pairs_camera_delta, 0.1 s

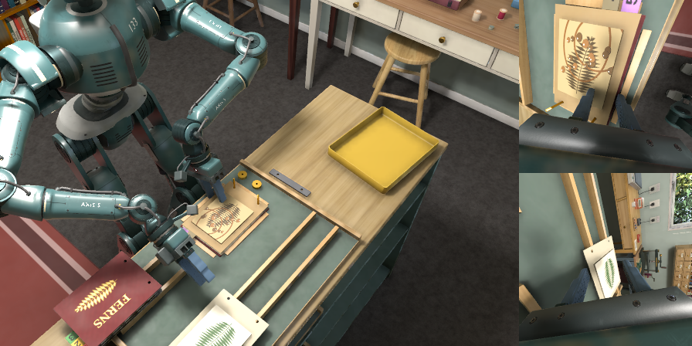R -126 237 1087, 66 75 2, 38 -31 -87, 60. L -119 61 1316, 29 78 55, -71 -21 67, 39. Base. Camera 1085, 0 -65 -76

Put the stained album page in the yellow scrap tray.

R: position x=+0 y=+0 z=+0 | L: position x=+2 y=+2 z=-1 rotation rx=-0.2 ry=+0.1 rz=-0.1 | base forward=+0 left=+0 turn_left=+0.0
